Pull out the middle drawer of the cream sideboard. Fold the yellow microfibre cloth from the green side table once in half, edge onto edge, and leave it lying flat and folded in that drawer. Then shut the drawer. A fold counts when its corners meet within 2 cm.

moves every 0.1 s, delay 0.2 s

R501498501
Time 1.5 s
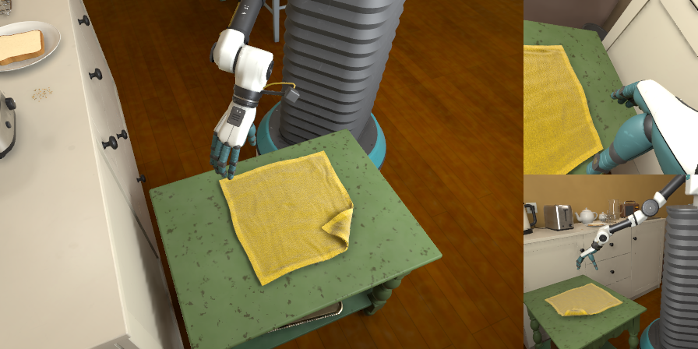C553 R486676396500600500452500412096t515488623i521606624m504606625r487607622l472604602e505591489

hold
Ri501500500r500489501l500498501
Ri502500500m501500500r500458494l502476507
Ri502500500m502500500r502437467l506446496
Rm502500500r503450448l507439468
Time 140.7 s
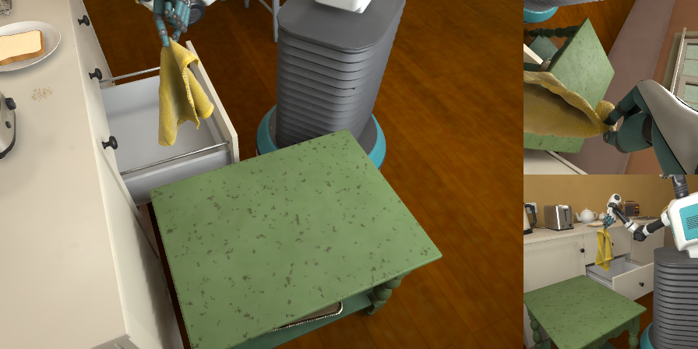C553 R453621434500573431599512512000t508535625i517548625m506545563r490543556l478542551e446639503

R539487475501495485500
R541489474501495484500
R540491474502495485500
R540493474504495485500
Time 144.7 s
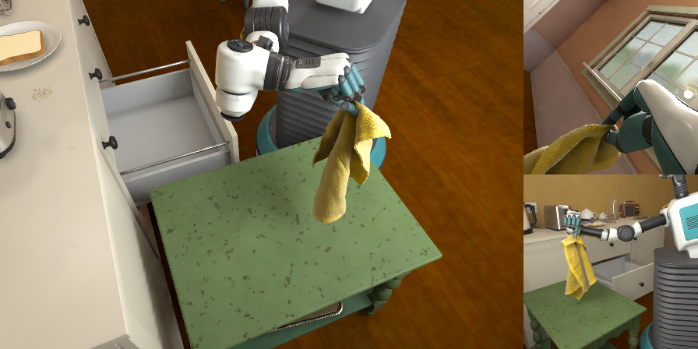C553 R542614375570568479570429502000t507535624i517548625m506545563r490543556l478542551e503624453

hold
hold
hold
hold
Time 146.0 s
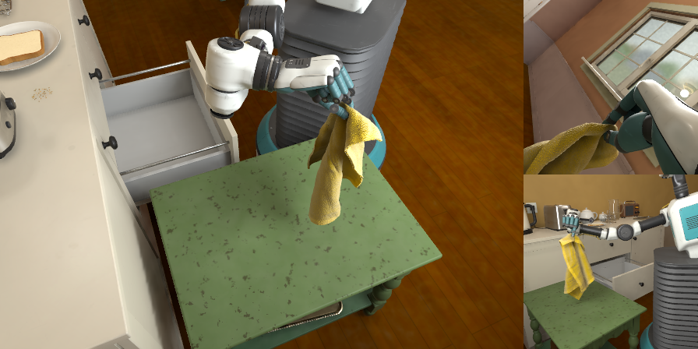C553 R535614372566570471573432502000t507535624i517548625m506545563r490543556l478542551e498623453

R471499488493508505500
R469499488493509506500
R469499488492509506500
R469500488493509506500
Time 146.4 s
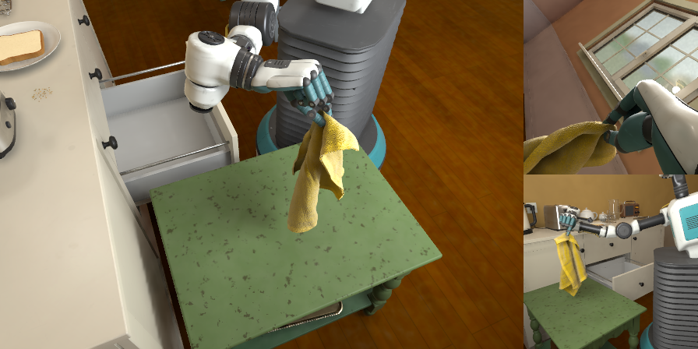C553 R524614367558571459577437500000t507535624i517548625m506545563r490543556l478542551e492621454

R470500488493509506500
R470500489494509506500
R471500490494509506500
R472500491495508506500
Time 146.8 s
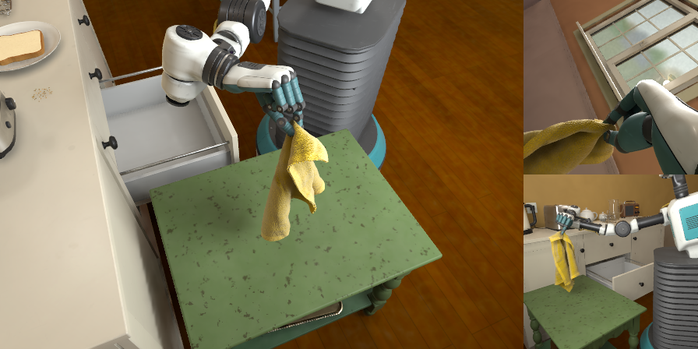C553 R511615361547570446582443496000t507535624i517548625m506545563r490543556l478542551e487619455

R473500491495508506500
R474500491495508507500
R474500492495508507500
R474499492495508506500
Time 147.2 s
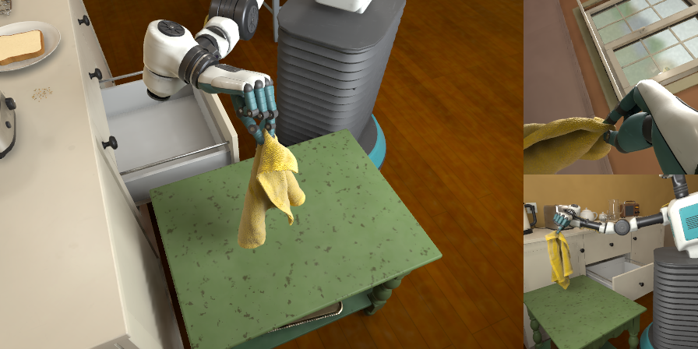C553 R499615357535569437585448491000t507535624i517548624m506545563r490543556l478542551e482617456

R475500493496508505500
R478500493496507505500
R480500494497507505500
R483499495497506505500
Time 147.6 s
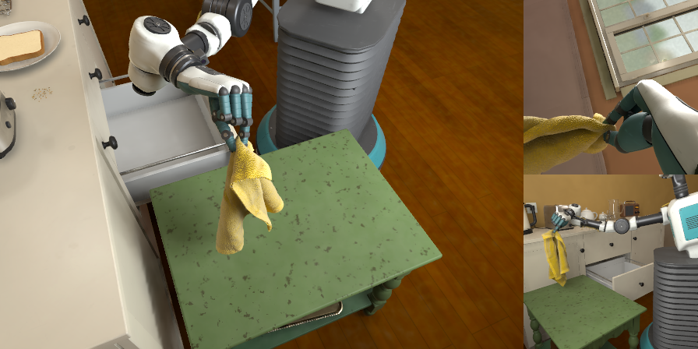C553 R488616353523568430588454485000t507535625i517547624m506545563r490543556l478542551e479616457

R485499496497505504500
R488499497498504503500
R491499498498503503500
R495499499
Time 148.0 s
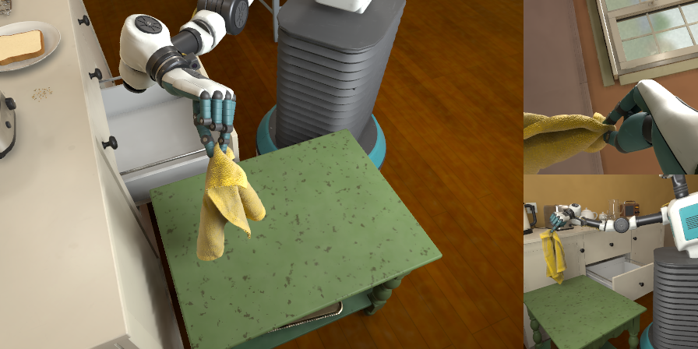C553 R481616351514566426589459480000t508535625i517547624m506545563r490543556l478542551e477615458

R497499500499501502500
hold
hold
hold
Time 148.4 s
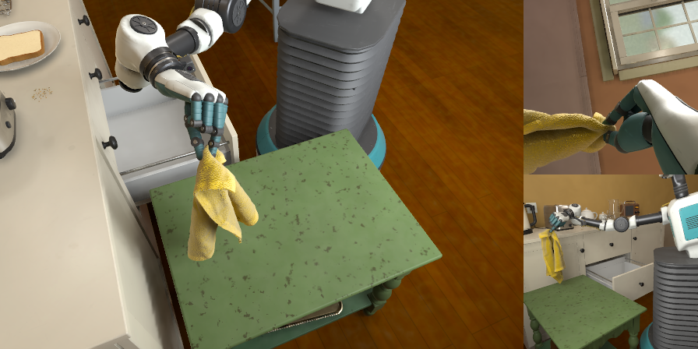C553 R478617350510565425589461479000t508535625i517547624m506545563r490543556l478542551e476614458

R502498501
hold
hold
hold
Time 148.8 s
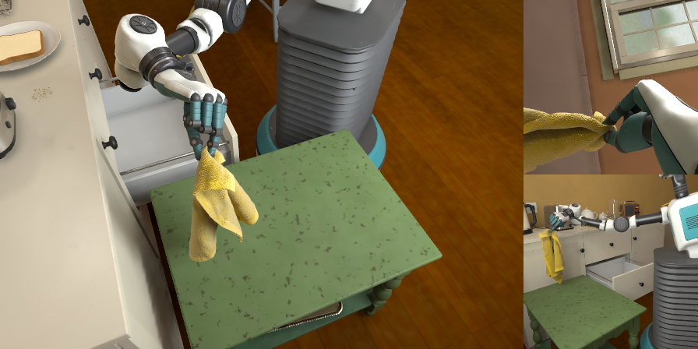C553 R478617350510565425589461478000t508535625i517547624m506545563r490543556l478542551e476614458

hold
hold
hold
hold
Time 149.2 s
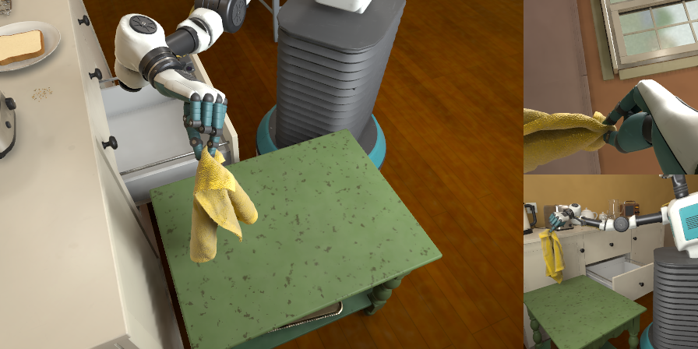C553 R478617350510565425589461478000t508535625i517547624m506545563r490543556l478542551e476614458

hold
hold
hold
hold
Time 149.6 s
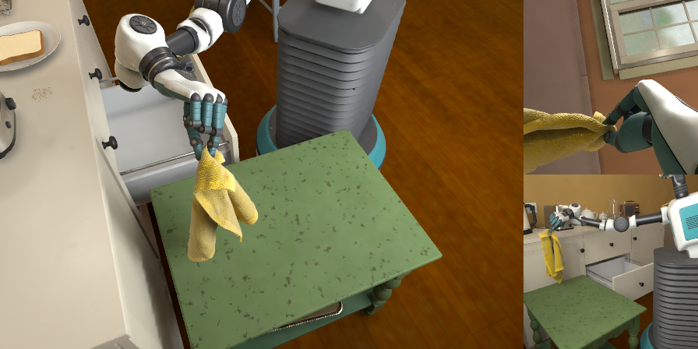C553 R478617350510565425589461478000t508535625i517547624m506545563r490543556l478542551e476614458

hold
hold
hold
hold
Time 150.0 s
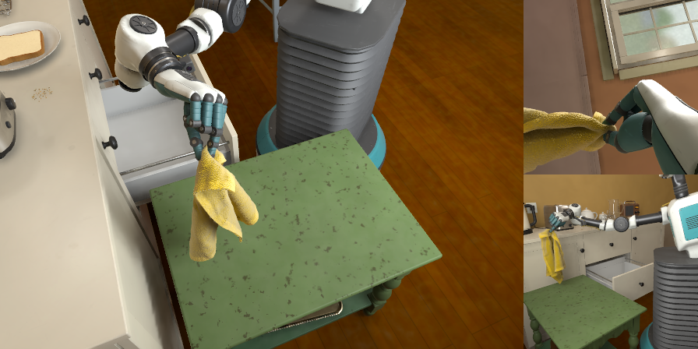C553 R478617350510565425589461478000t508535625i517547624m506545563r490543556l478542551e476614458

hold
R502501503501500500500
R503505505
R505510509502498500500
R507514512503497500500
R510519517505495500500
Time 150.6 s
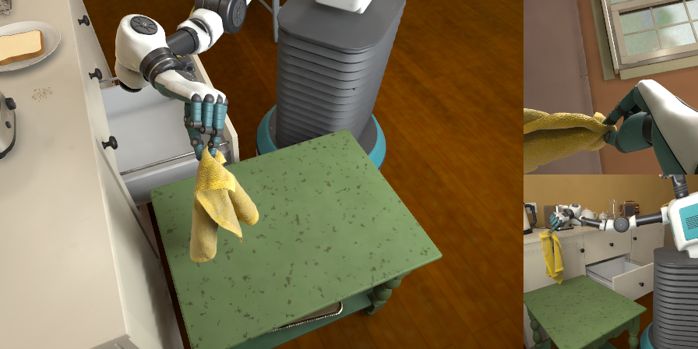C553 R478618351511566426589461478000t508535625i517547624m506545563r490543556l478542551e477617458

R512523521506494500500
R513526524506493500500
R515526526506492501500
R516526528506491502500
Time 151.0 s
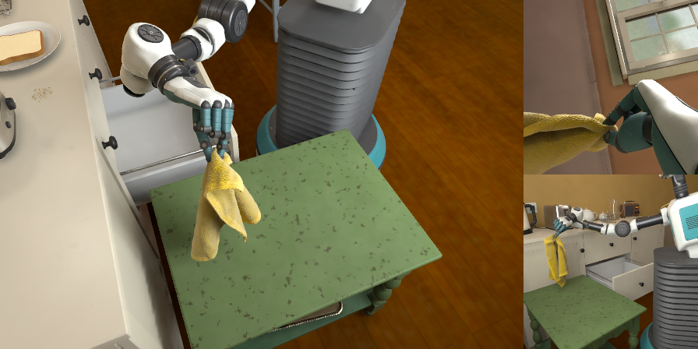C553 R482627357515570431591462482000t508535625i517547624m506545563r490543556l478542551e477626461

R516525529506490502500
R516525529506489502500
R516525529506489502500
R517525529505489503500
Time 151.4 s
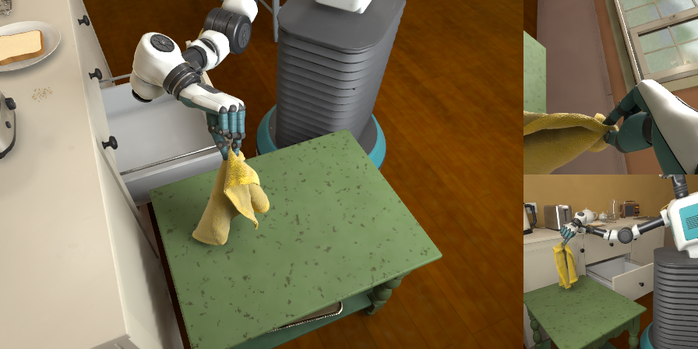C553 R487638368522576438593465490000t508535625i517547624m506545563r490543556l478542551e479636465

R517527529505490503500
R516527528505490503500
R516527528504490503500
R515527527503489503500
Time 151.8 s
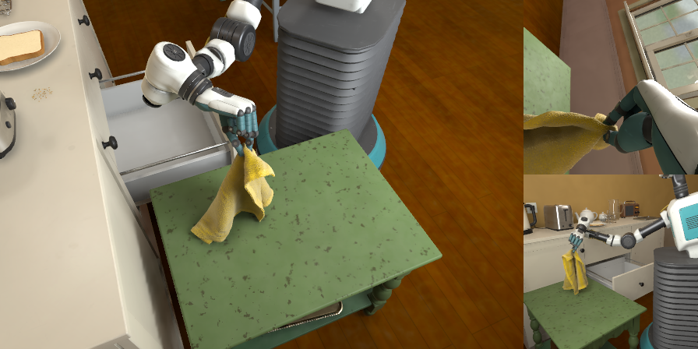C553 R494648380526580447595469501000t508535625i517548624m506545563r490543556l478542551e483644469

R515528526503490503500
R515529526502490503500
R515529526502491502500
R514530526501491502500
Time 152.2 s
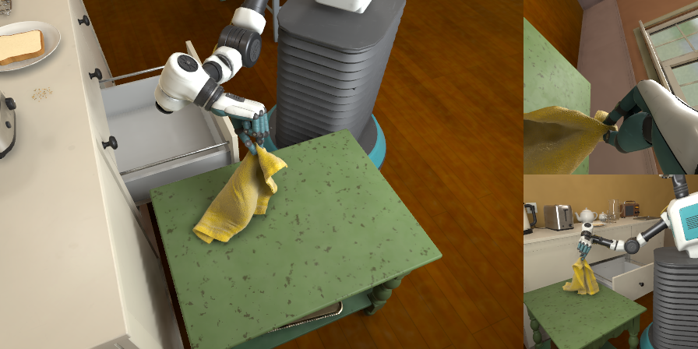C553 R499660390530584454595473512000t508535625i517548625m506545563r490543556l478542551e487652474

R514530525501491502500
R514531524501491502500
R514531523501492502500
R513533524500493502500
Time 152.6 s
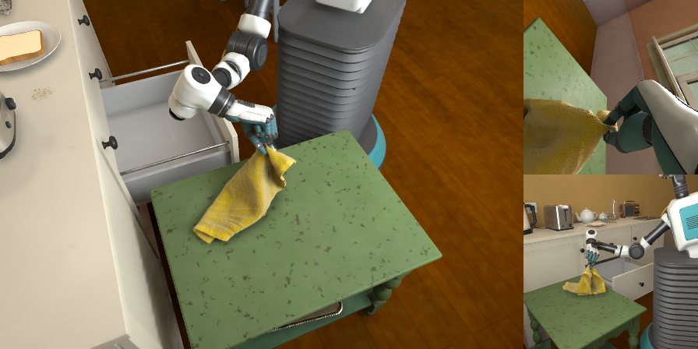C553 R504672400533585459594475523000t508535625i517548625m506545563r490543556l478542551e491660480

R513533523500493502500
R512533522500493502500
R512532520501494502500
R510530518501495502500
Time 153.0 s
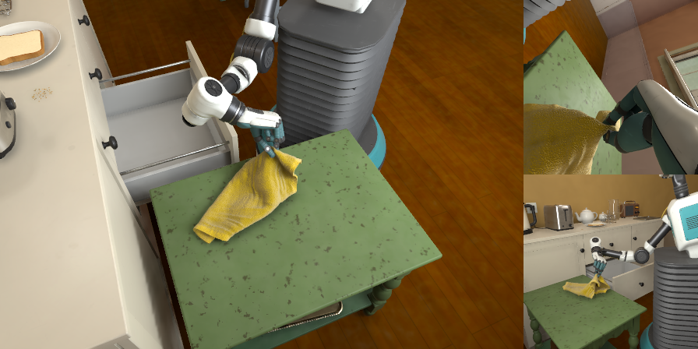C553 R509685409534586462592478533000t508535625i517548625m506545563r490543556l478542551e496666486

R509527515500495503500
R507524512500495504500
R506522510500496504500
R505519507500496504500
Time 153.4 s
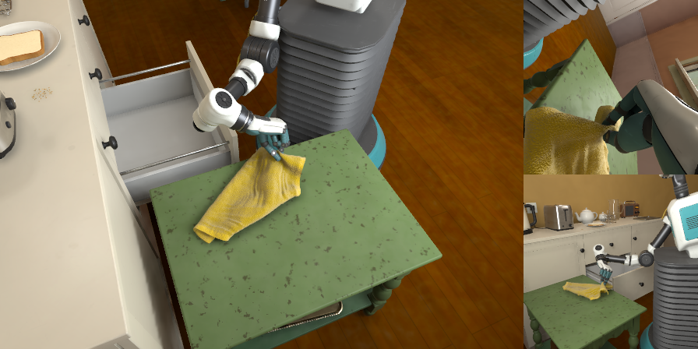C553 R513697416534587465590480539000t508535625i517548625m506545563r490543556l478542551e500670491

R504517506500496505500
R504514504500496505500
R503512503500496504500
R502508502500497503500
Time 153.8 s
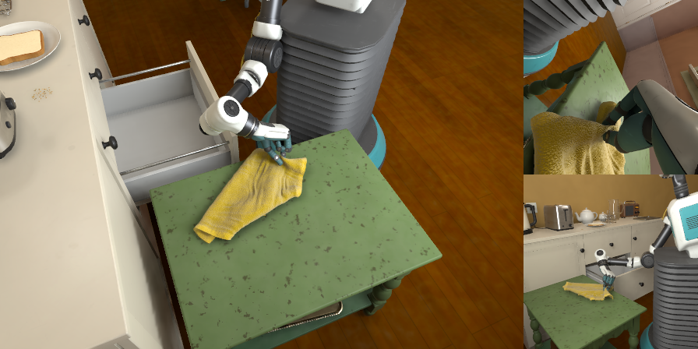C553 R514705418531589467589486544000t508535625i517548625m506545563r490543556l478542551e502671493

R501505501
R501502501
R501501501500500501500
hold
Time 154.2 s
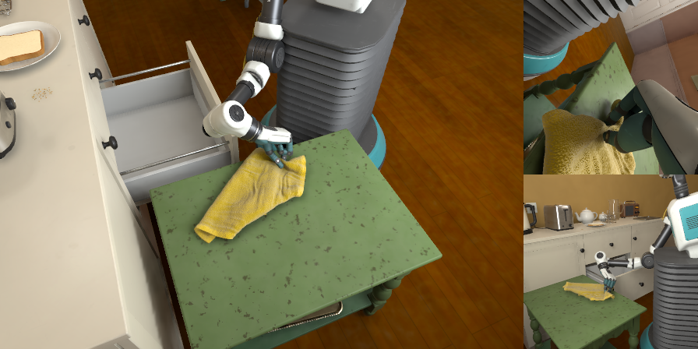C553 R514709419529590467588489547000t508535625i517548625m506545563r490543556l478542551e503671493

hold
R500496500501501500500
R500493500501502499500
R499486498501504497500
